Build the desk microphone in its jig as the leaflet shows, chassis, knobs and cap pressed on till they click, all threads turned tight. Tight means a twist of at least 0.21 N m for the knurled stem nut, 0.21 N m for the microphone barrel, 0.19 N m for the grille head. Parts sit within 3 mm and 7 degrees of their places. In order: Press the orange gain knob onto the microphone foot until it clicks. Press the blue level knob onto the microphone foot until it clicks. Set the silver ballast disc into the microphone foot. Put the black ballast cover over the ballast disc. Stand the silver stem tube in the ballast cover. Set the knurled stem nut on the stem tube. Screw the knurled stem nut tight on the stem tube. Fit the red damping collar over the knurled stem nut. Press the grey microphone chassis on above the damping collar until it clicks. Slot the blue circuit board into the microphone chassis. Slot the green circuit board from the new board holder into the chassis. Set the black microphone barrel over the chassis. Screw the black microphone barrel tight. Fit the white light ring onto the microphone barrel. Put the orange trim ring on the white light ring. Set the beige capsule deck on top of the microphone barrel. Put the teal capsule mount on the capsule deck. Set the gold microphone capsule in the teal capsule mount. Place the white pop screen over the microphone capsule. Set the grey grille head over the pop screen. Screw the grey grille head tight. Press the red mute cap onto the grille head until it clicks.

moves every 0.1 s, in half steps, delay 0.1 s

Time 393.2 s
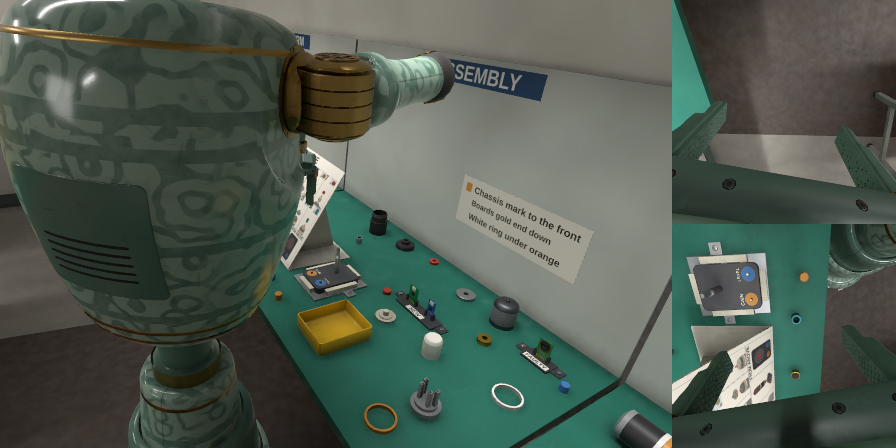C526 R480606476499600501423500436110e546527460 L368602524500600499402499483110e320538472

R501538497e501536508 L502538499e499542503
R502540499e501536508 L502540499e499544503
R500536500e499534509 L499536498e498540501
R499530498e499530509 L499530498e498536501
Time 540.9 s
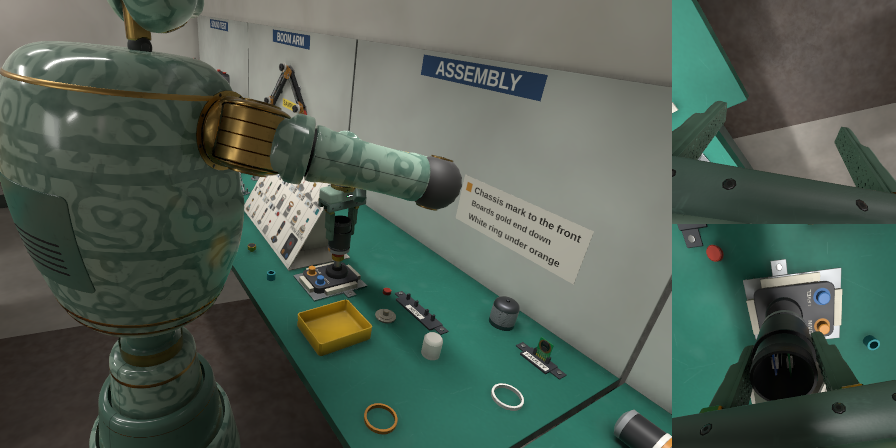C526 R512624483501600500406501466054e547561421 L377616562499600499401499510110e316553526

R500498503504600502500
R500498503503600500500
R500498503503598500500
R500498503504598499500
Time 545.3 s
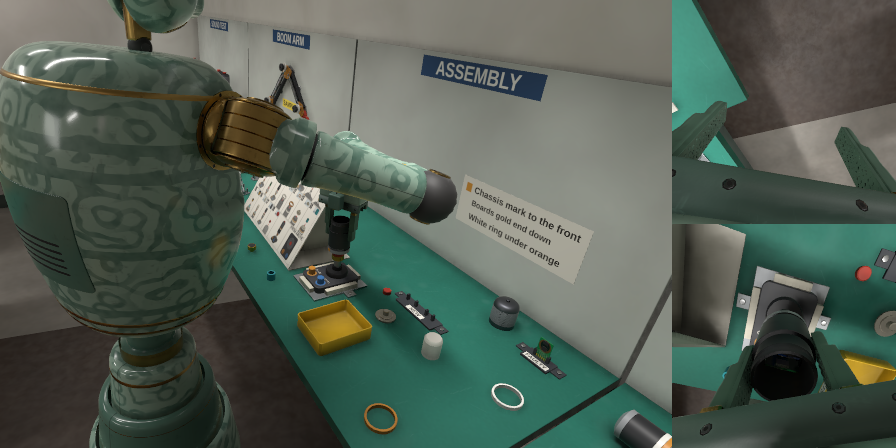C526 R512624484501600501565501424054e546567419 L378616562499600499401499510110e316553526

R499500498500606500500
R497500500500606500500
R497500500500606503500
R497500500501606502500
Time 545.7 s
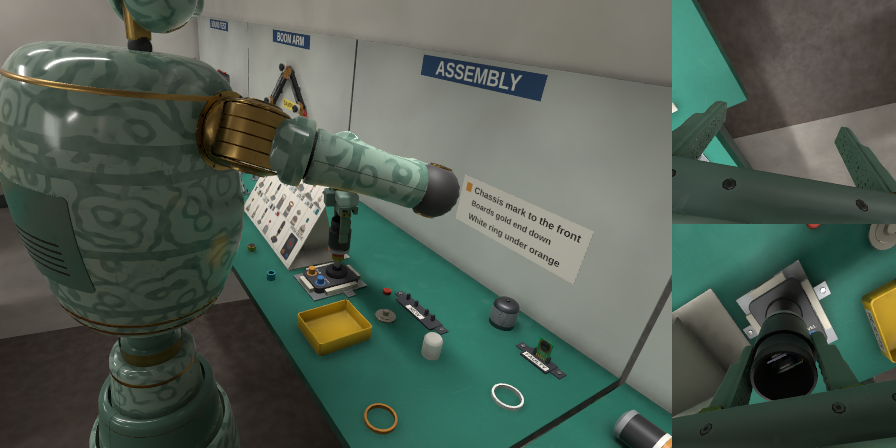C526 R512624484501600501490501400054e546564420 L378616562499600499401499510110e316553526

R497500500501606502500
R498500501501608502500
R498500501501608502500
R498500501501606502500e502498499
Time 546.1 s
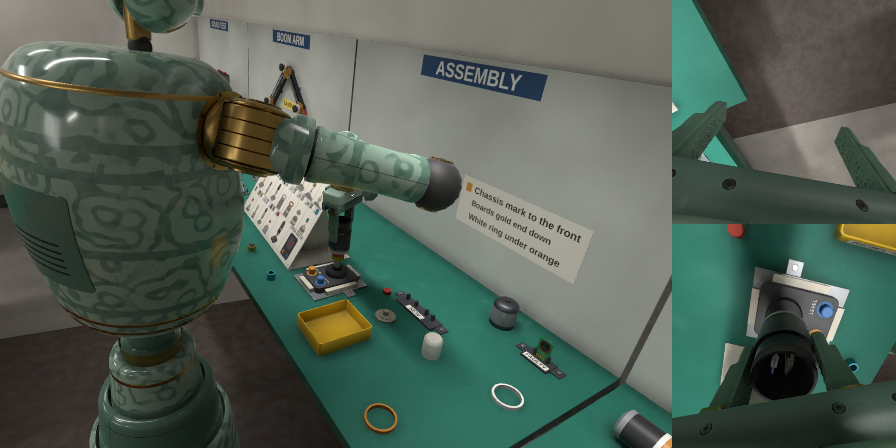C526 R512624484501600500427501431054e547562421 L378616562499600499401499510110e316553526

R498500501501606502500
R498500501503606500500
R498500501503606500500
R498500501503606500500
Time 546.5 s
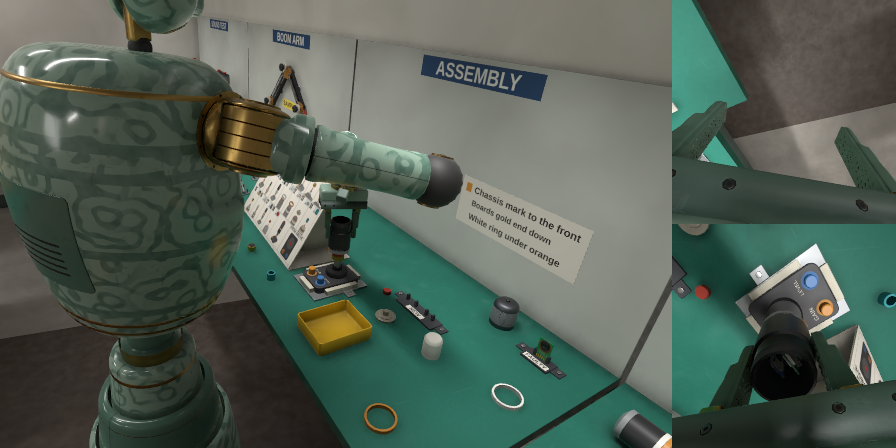C526 R512624483501600500401501515054e547560421 L378616562499600499401499510110e316553526

R498500501503606500500
R498500501503606500500
R500498500503608500500
R500498500502604499500
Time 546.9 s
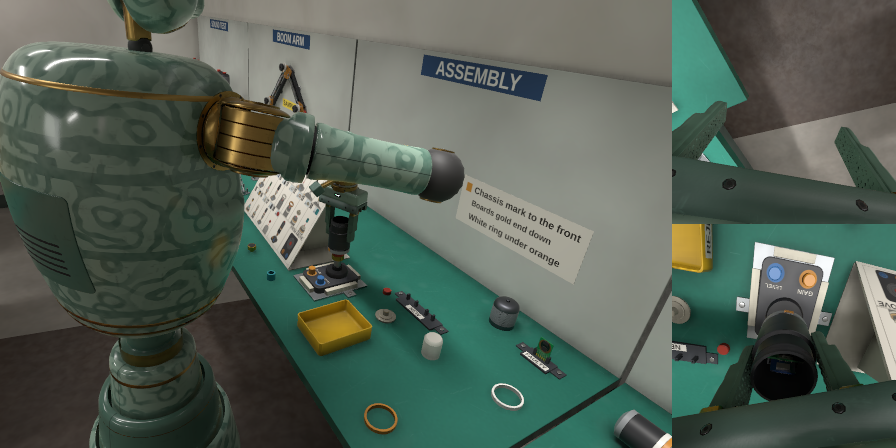C526 R512624484500600500435500576054e547558421 L377616562499600499401499510110e316553526

R500498500502584499500
R500498500502560499500
R500498500502534499500
hold
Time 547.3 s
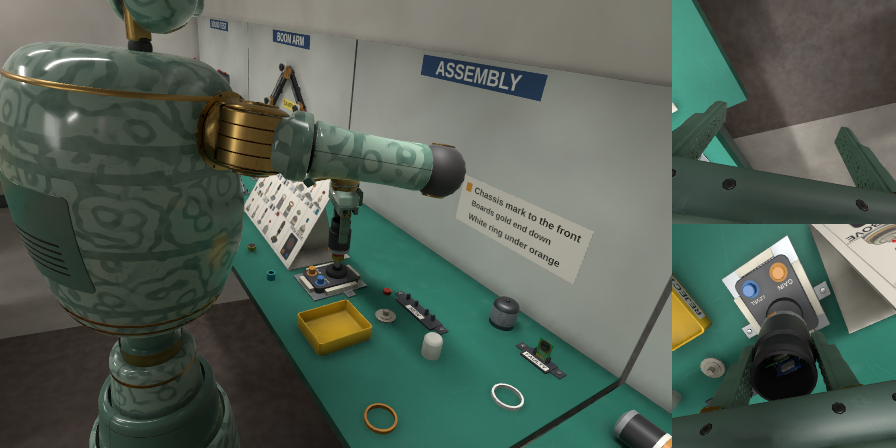C526 R511624484500600500485500599054e548557422 L377616562499600499401499510110e316553526

hold
R500498500502492499512
R500498500502478499500
R500500500502444499500
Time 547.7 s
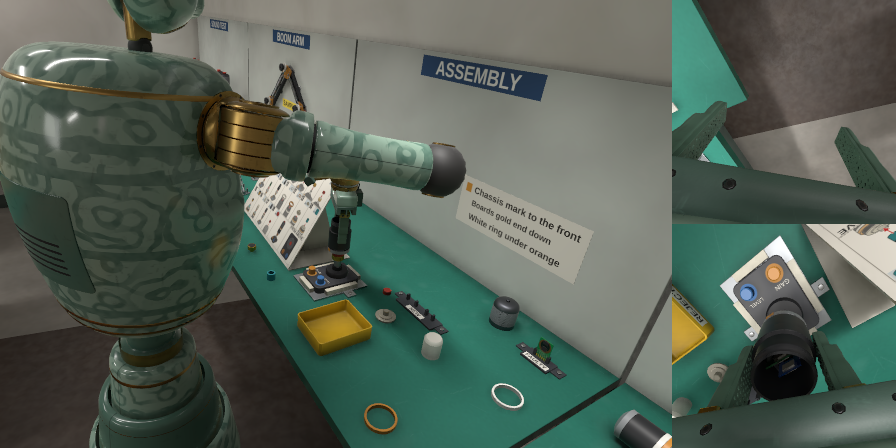C526 R512624484500600501483499599066e548557422 L377616562499600499401499510110e316553526

R500500500500412500500
R500500500500396500500
R499500498500394500500
R499500498502394499500
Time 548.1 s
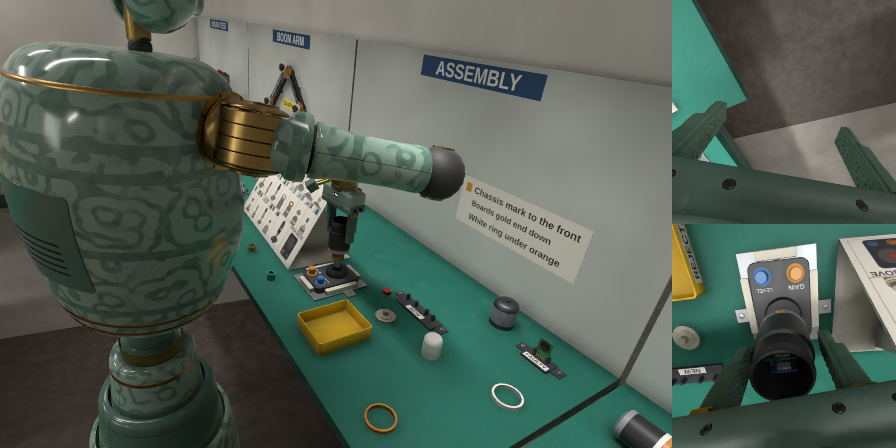C526 R511624484500600501420499560066e547559421 L377616562499600499401499510110e316553526

R502498499500394497500
R502498499499394498500
R500500500500394500500
R500500500500394500500
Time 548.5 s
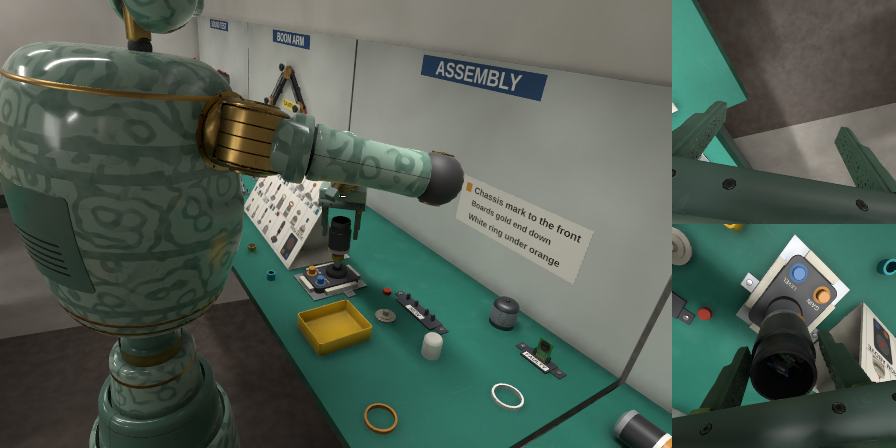C526 R512624484500600501400500493066e547561420 L377616562499600499401499510110e316553526

R499500498500394500500
R499500498500394500500
R500500500499394498500
R500498500500394497500
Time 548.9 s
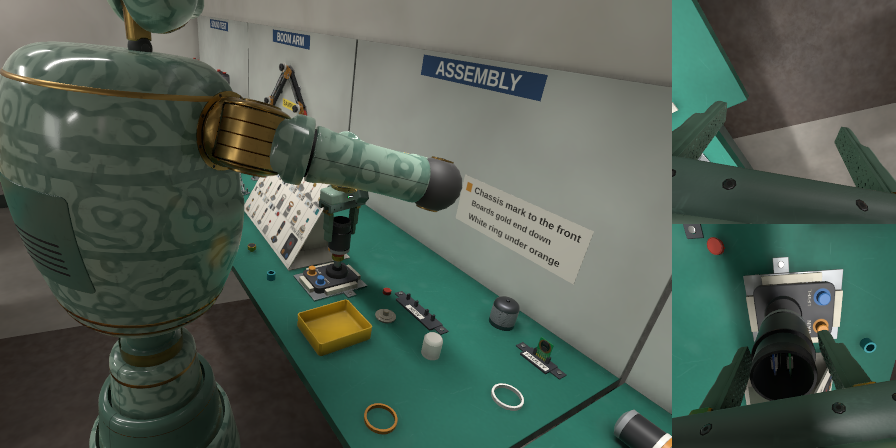C526 R512624484500600501436501423066e546563420 L377616562499600499401499510110e316553526

R500500500500394500500
R499500498500394500500
R499498498500394500500
R500498500500394500500
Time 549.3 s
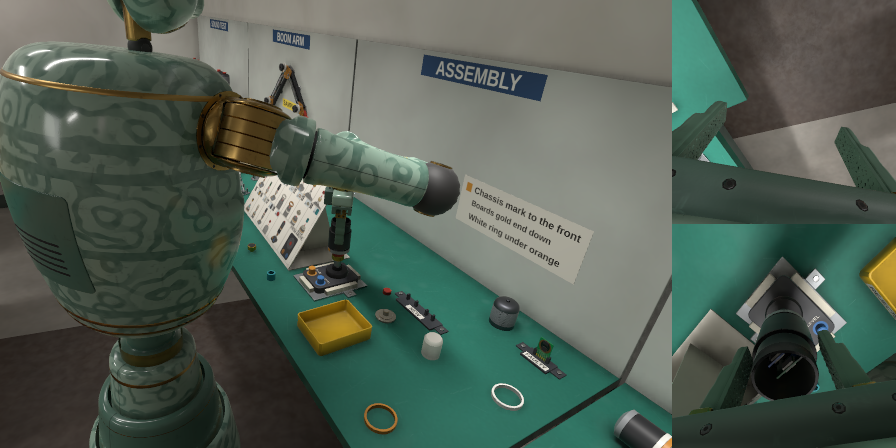C526 R511624484500600501522501402066e546566420 L377616562499600499401499510110e316553526

R500500500500394500500
R500500500502394499500
R500500500502396499500
R499500498500414500500e495516496
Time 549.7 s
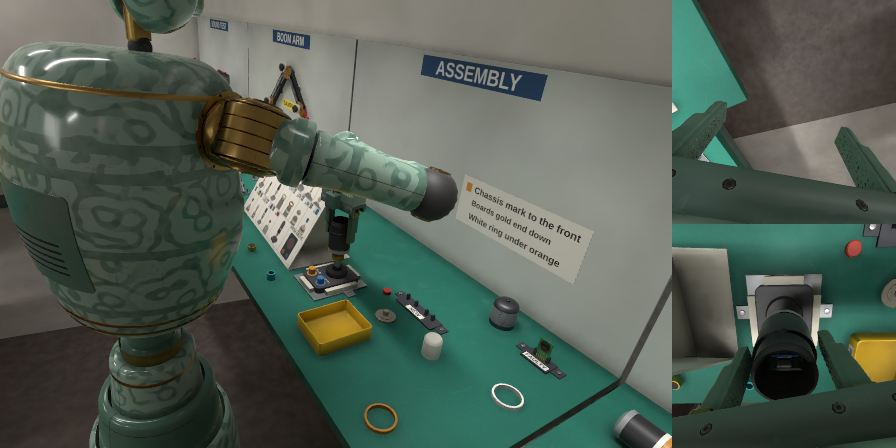C526 R512624484500600501585500448066e545568419 L377616562499600499401499510110e316553526

R499500498500440500477
R500498500500476500500
R502498499500510500500
R500498500500554500500
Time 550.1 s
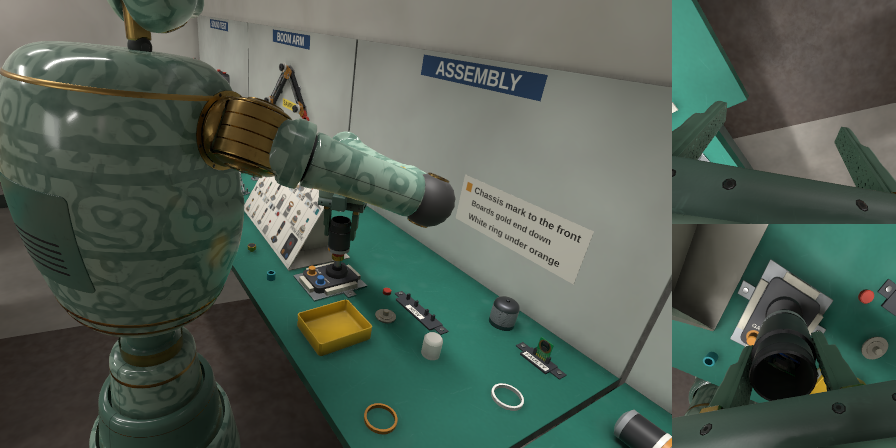C526 R512624484500600501596500470055e545570419 L378616562499600499401499510110e316553526

R500498500500590500500
R500498500500604500500
R500498500500606500500
R500498500500606500500
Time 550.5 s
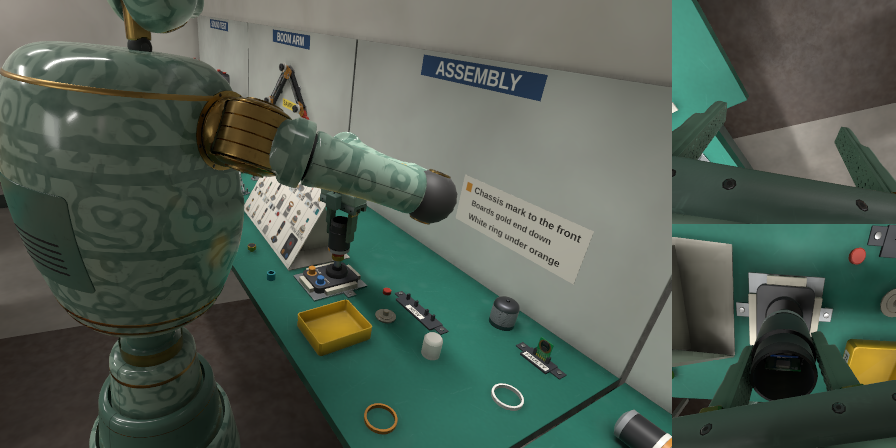C526 R512624484501600501557501418055e546567419 L377616562499600499401499510110e316553526

R500498500500608500500
R500498500501606502500
R500498500501606502500
R500498500501606502500
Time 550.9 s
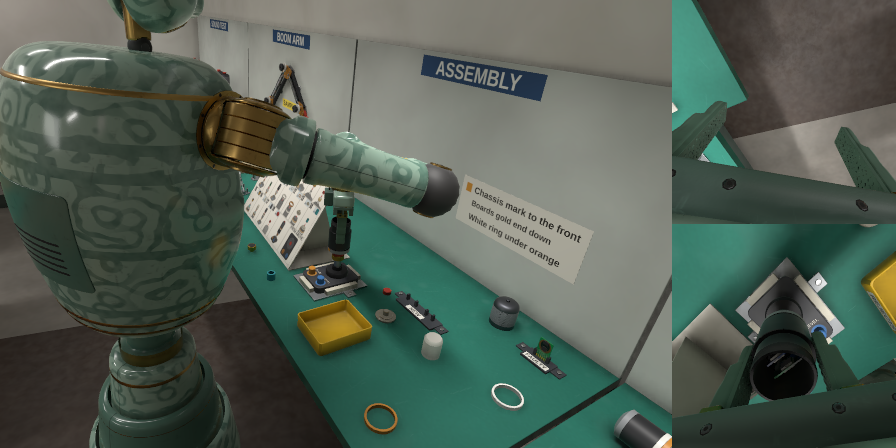C526 R512624484501600501480501402055e546564420 L377616562499600499401499510110e316553526

R500498500501608502500
R500498500501608502500
R500498500501606502500
R500498500501606502500
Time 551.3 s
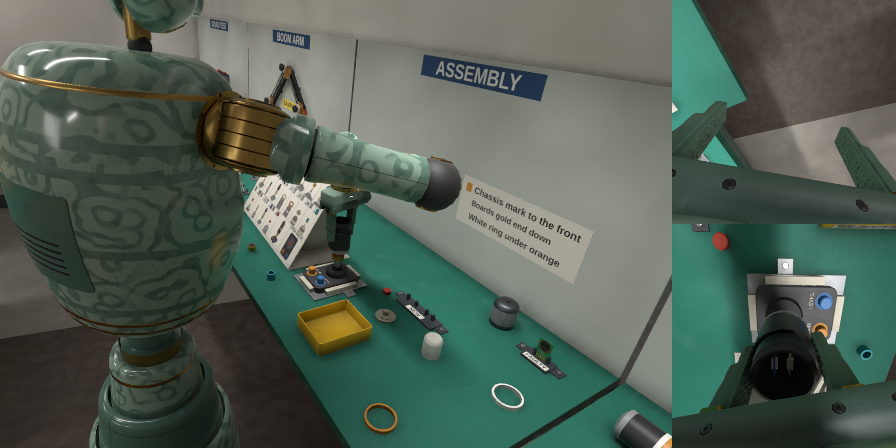C526 R512624484501600501415501447055e547562421 L377616562499600499401499510110e316553526

R500498500501606502500
R500498500503606500500
R500498500503606500500
R500498500501606502500
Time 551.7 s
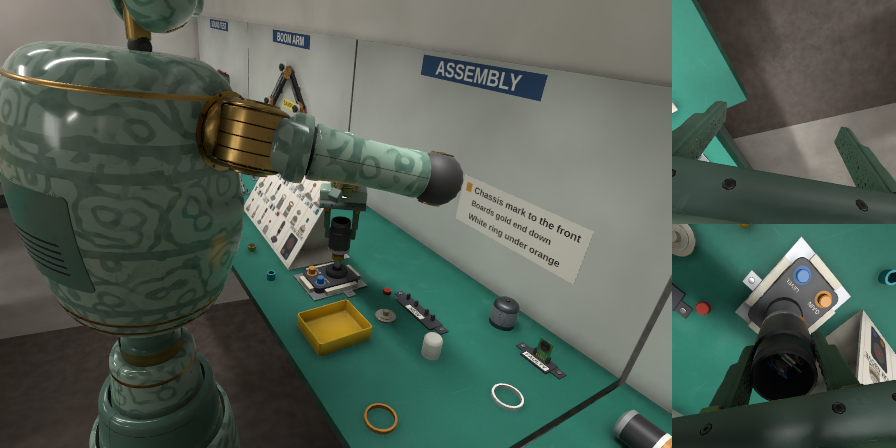C526 R512624484500600501406500534055e547560421 L377616562499600499401499510110e316553526

R500498500500608500500
R500498500502606499500
R500498500503602500500
R500498500503584500500
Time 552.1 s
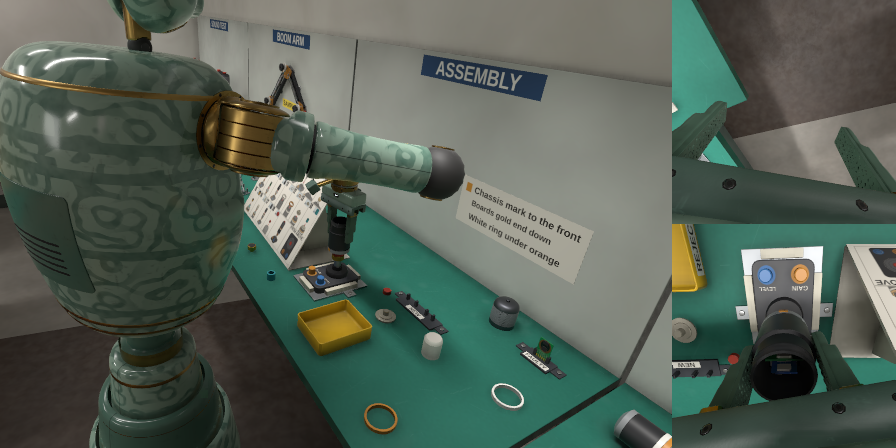C526 R512624484500600500459500591055e547557422 L377616562499600499401499510110e316553526

R500498500502562499500
R498498501502534499500
hold
hold
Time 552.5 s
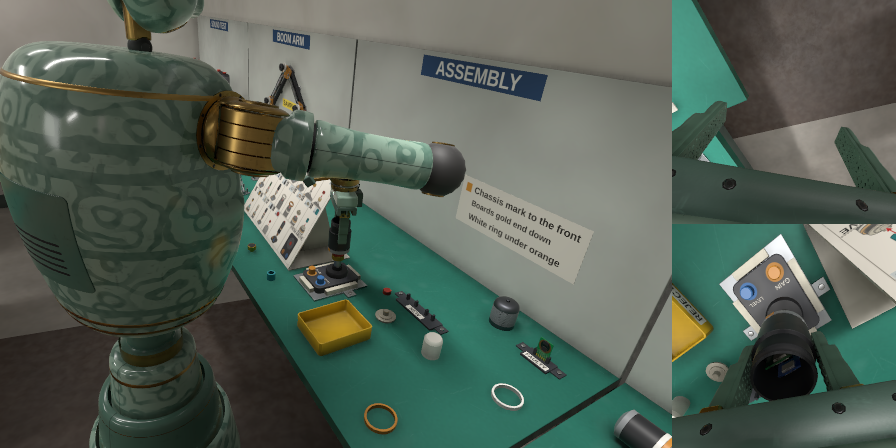C526 R512624484500600500487500599055e547557422 L378616562499600499401499510110e316553526

R500498500502492499511
R500498500502478499500
R500498500502444499500
R499500498500412500500
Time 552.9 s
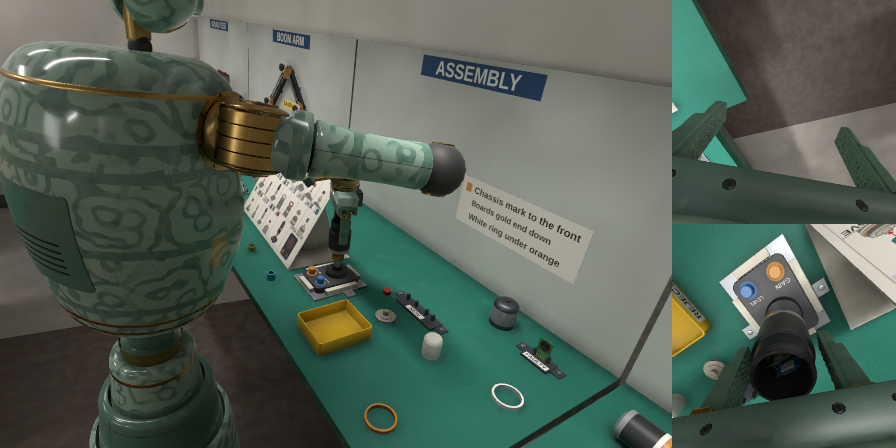C526 R512624484501600501474499597066e547557422 L377616562499600499401499510110e316553526

R499500498500398500500
R500498500500394500500
R500500497500394500500
R500500500500394500500
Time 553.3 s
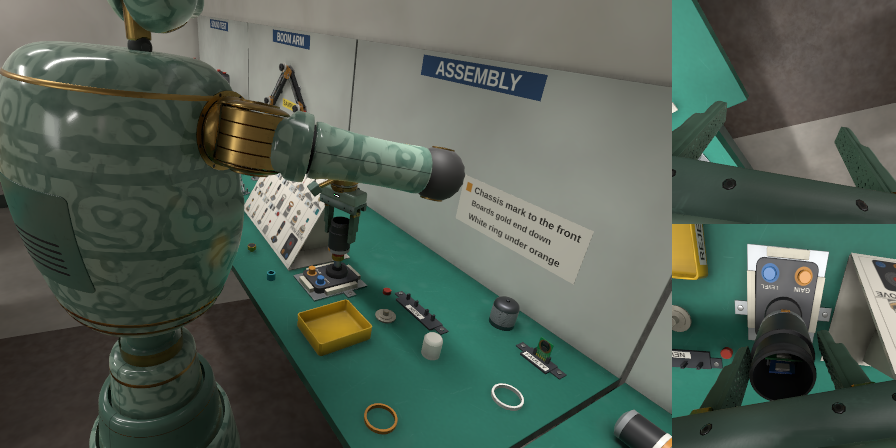C526 R512624484500600501414500551066e547559421 L377616562499600499401499510110e316553526

R500500500499394498500
R500498500499394498500
R499498498500394500500
R499500498500394500500e498516494
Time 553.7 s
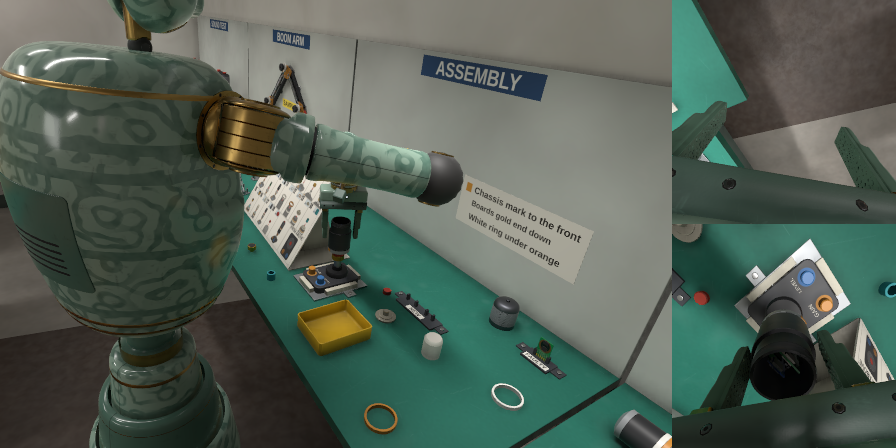C526 R512624484501600501404501473066e547561421 L377616562499600499401499510110e316553526

R502500499500394500500
R500500500500394500500
R500500500500394500500
R499500498502392499500
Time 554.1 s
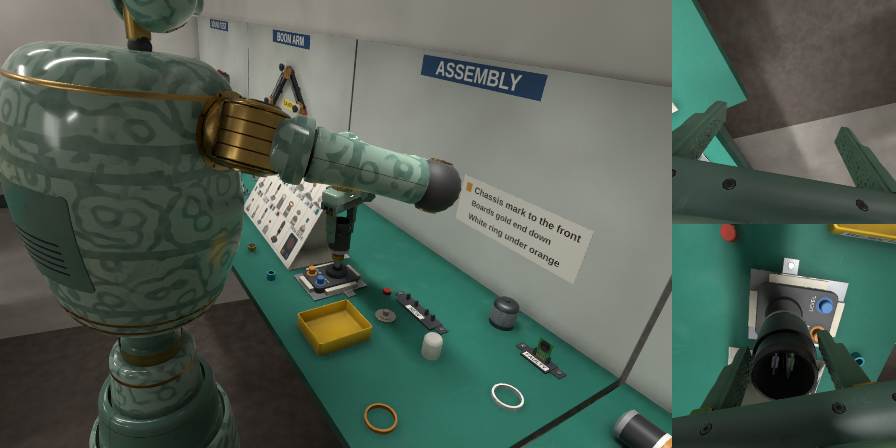C526 R512624484500600501453501412066e546564420 L377616562499600499401499510110e316553526

R500498500502394499500
R499500498500394500500
R500500500500394500500
R500500500499394498500
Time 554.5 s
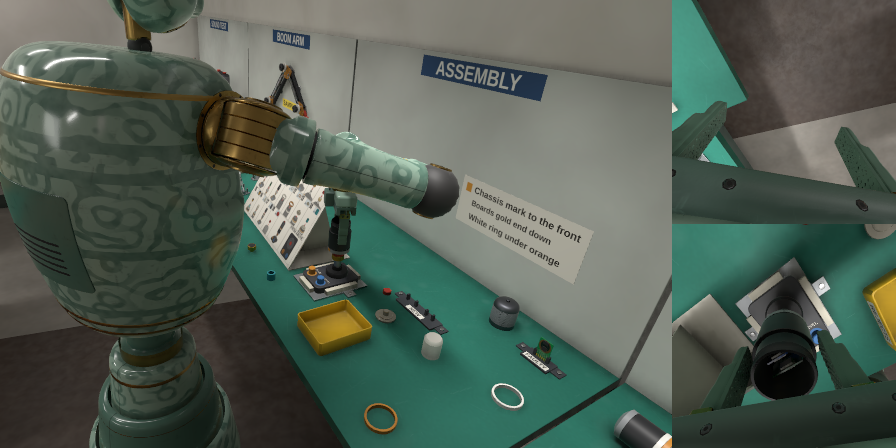C526 R512624484500600501532501405066e546567419 L377616562499600499401499510110e316553526

R500498500502394499500
R499498498500398500500
R500500497500416500500
R500500500500440500477
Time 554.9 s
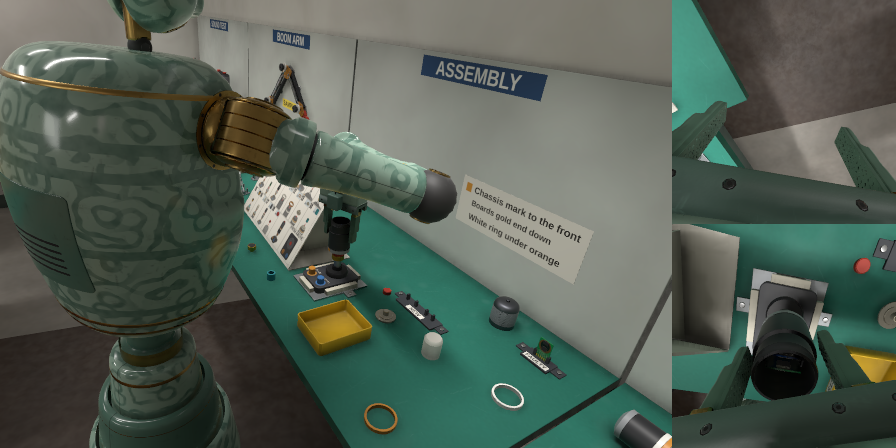C526 R511624484500600501589500455066e545569419 L377616562499600499401499510110e316553526

R500500500500474500500
R500500500500510500500
R499500498500554500500
R499500498500590500500
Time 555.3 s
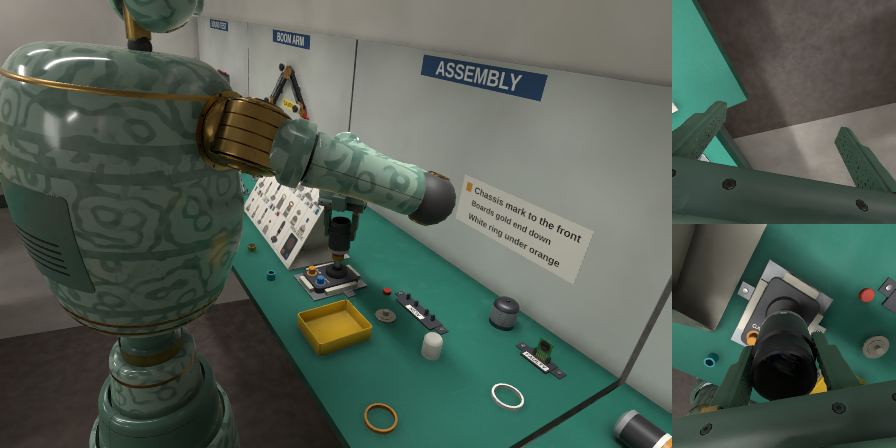C526 R512624484500600501593500463055e545568419 L378616562499600499401499510110e316553526

R499500498500604500500
R499500498500606500500
R499500498500606500500
R500500500500606500500e501496502
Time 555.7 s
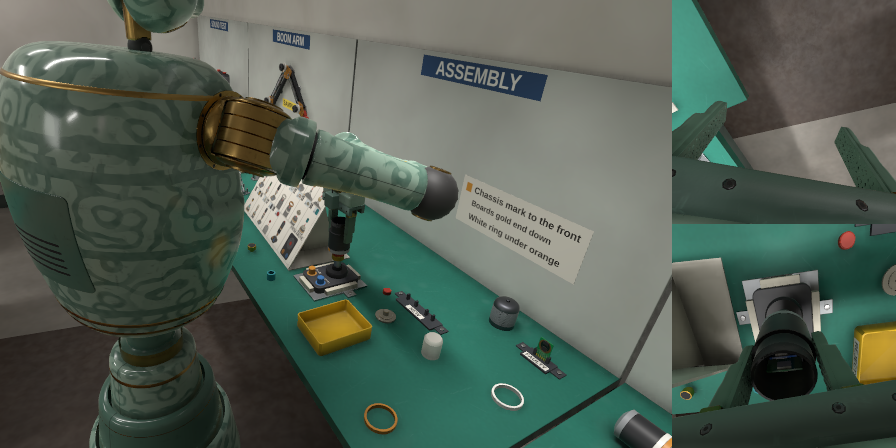C526 R512624484501600501530501405055e546566420 L377616562499600499401499510110e316553526

R500500500500608500500
R500500500500606500500
R500500500501606502500
R500500500501608502500
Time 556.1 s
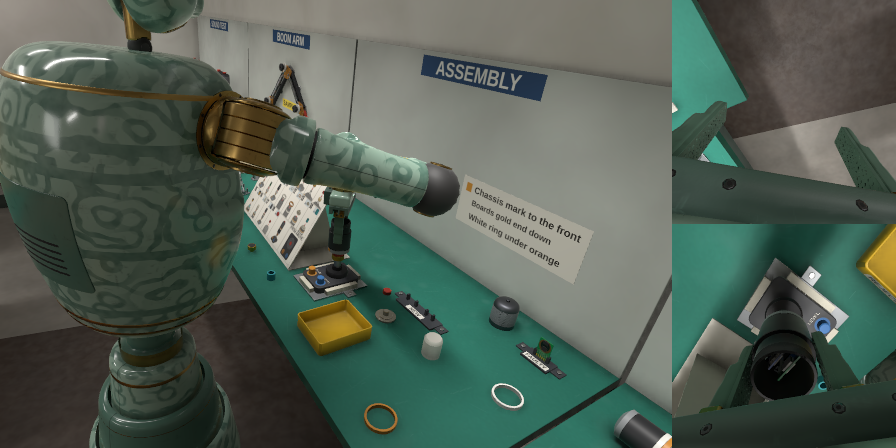C526 R512624484500600501452501412055e546564420 L377616562499600499401499510110e316553526

R498500501500606500500
R498500501500606500500
R500500500501606502500
R500500500503606500500
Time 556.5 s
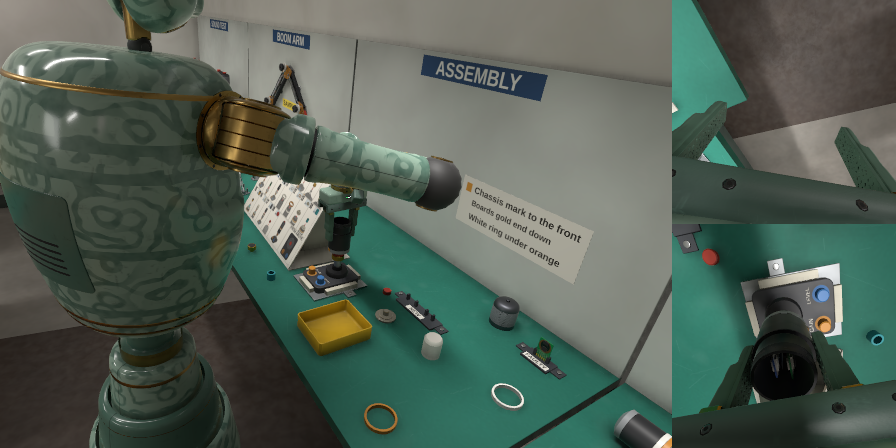C526 R512624484500600501403500474055e547562421 L378616562499600499401499510110e316553526

R500500500502608499500
R500500500501608502500
R500500500503606500500
R500500500502606499500
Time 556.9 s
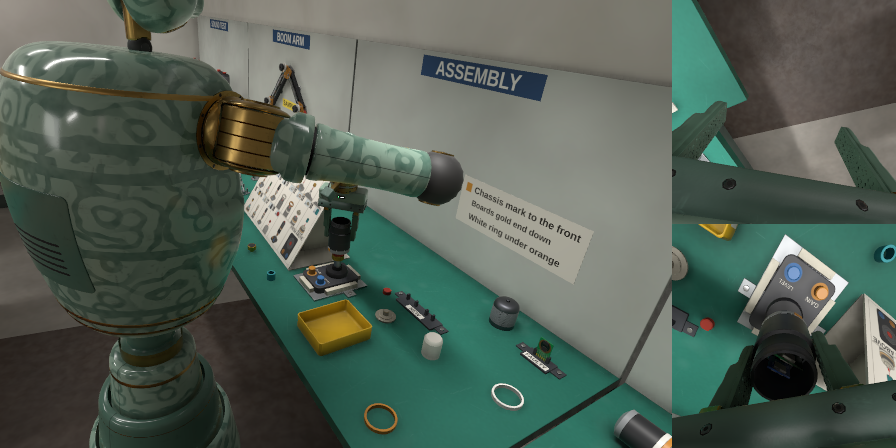C526 R512624484500600501410500544055e547559421 L377616562499600499401499510110e316553526

R500500500500606500500
R500498500502602499500
R500498500502584499500
R500498500500562500500
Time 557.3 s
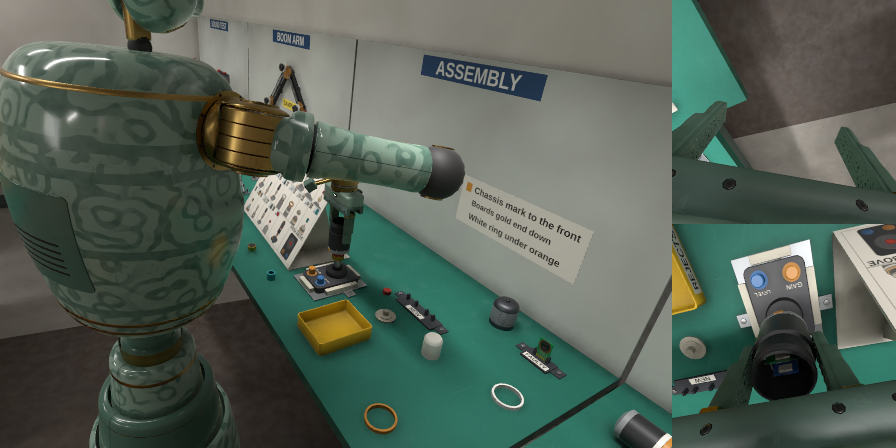C526 R512624484500600501466500594055e547557422 L377616562499600499401499510110e316553526

R500498500502534499500
hold
hold
R500498500500492500511
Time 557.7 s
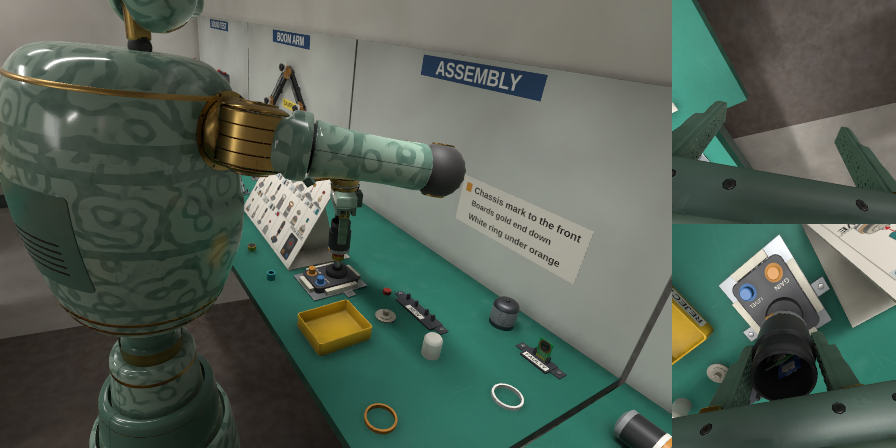C526 R512624484500600501487499599055e547557422 L378616562499600499401499510110e316553526

R500498500500480500500
R499500498502450499500
R499500498502420499500
R500498500500406500500
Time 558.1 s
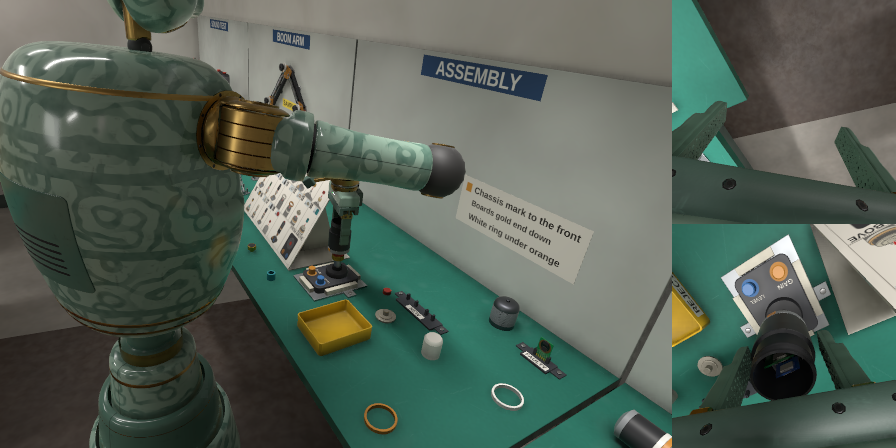C526 R511624484500600501461499592066e547558421 L377616562499600499401499510110e316553526

R500500500500404500500
R499500498500404500500
R500498500500406500500
R502500499499404498500
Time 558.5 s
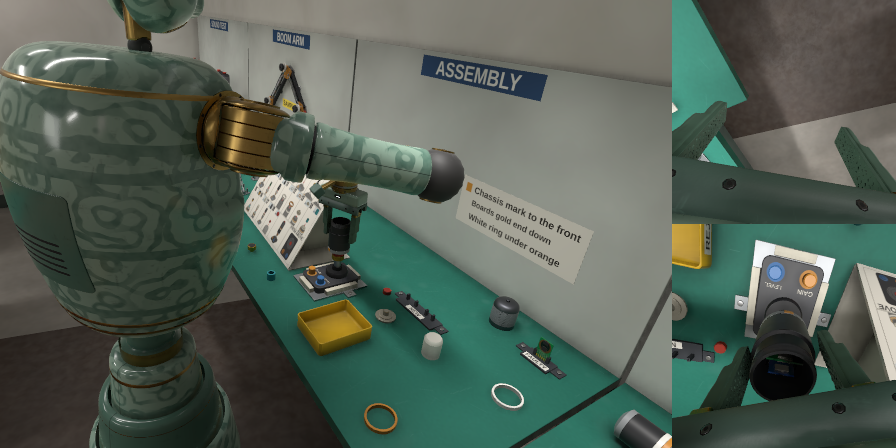C526 R511624484500600501406500534066e547560421 L377616562499600499401499510110e316553526

R502500499500404500500
R499500498500406500500
R499500498500406500500
R500498500500404500500
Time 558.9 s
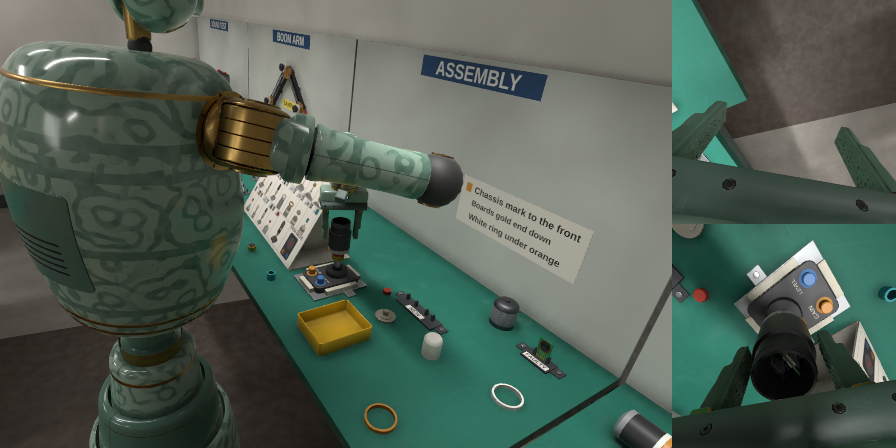C526 R512624484500600501404500472066e547562420 L377616562499600499401499510110e316553526

R500500500500408500500
R500500500502422499500
R500500500502442499477
R499498498500476500500
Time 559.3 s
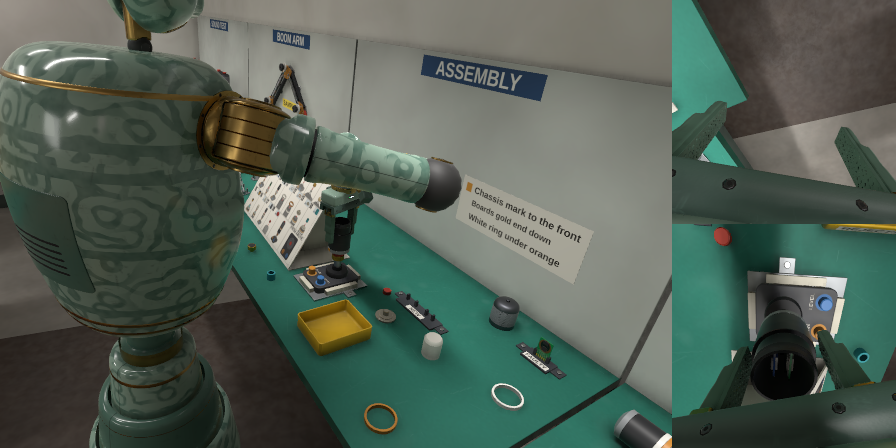C526 R512624484500600501443501418055e546563420 L377616562499600499401499510110e316553526

R499498498500510500500
R499498498500552500500
R500500500500584500500
R500500500500596500500
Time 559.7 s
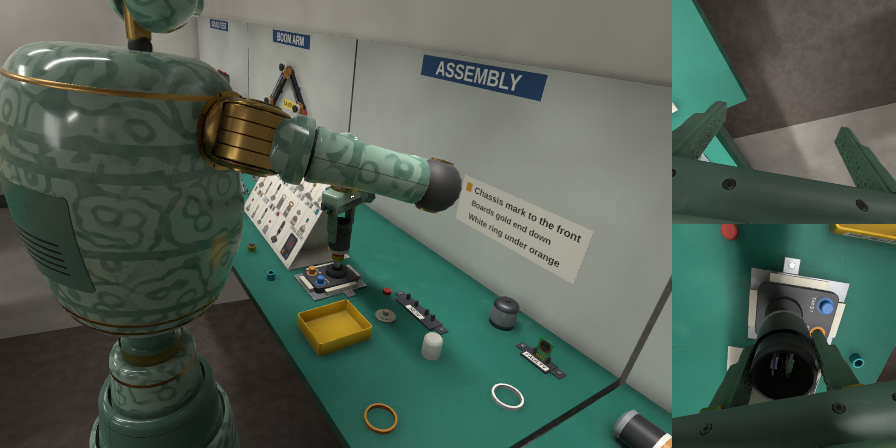C526 R512624484500600501419501441055e547562420 L377616562499600499401499510110e316553526

R499500498500600500500
R499498498500600500500
R499498498500600500500
R499498498501600502500
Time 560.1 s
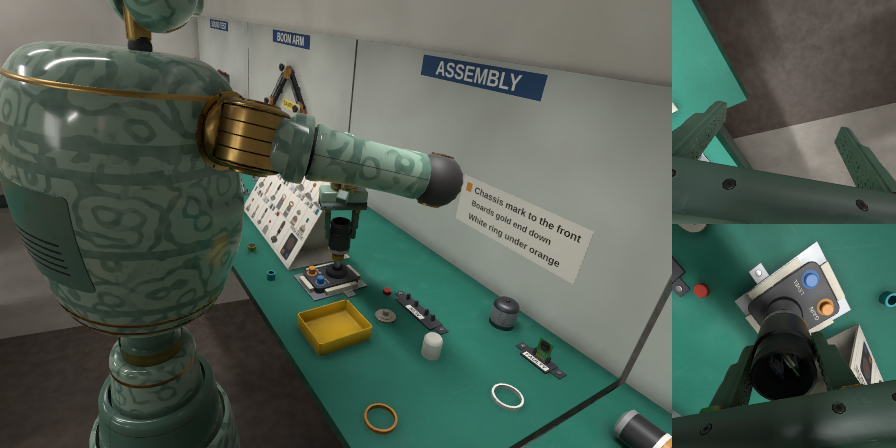C526 R512624484501600501400501503055e547560421 L378616562499600499401499510110e316553526

R499498498501596502500
R499498498500580500500
R499498498501562502500
R499498498501544502500
